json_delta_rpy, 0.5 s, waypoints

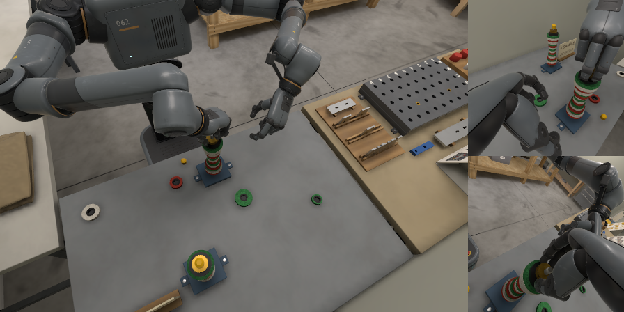R 533 34 1022, 0 0 -100, -35 94 0, 26, tips 16 25 123, 25 67 124, 6 69 124, -13 40 60. L 533 173 992, -29 -49 -82, -91 40 9, 39, tips 17 -8 116, 27 -84 117, 6 -43 75, -13 -40 66. Camera 873 -102 1555, -42 27 -87, 45 89 6

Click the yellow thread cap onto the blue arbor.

{"right": {"position": {"x": 0.5, "y": 2.2, "z": 1.7}, "rotation": {"roll": 0.4, "pitch": -0.2, "yaw": -55.0}, "grip": 0.11, "thumb": {"thumb_x": 2.0, "thumb_y": 12.4, "thumb_z": -3.0}, "index": {"index_x": 0.0, "index_y": -5.3, "index_z": -1.0}, "middle": {"middle_x": 0.0, "middle_y": -6.4, "middle_z": -1.9}, "ring": {"ring_x": -0.1, "ring_y": 1.4, "ring_z": -2.7}}, "left": {"position": {"x": -0.2, "y": 0.2, "z": 0.1}, "thumb": {"thumb_x": 0.1, "thumb_y": 0.1, "thumb_z": 0.0}, "index": {"index_x": -0.2, "index_y": 0.0, "index_z": 0.0}, "middle": {"middle_x": 0.0, "middle_y": 0.0, "middle_z": 0.1}, "ring": {"ring_x": 0.0, "ring_y": 0.0, "ring_z": 0.1}}}
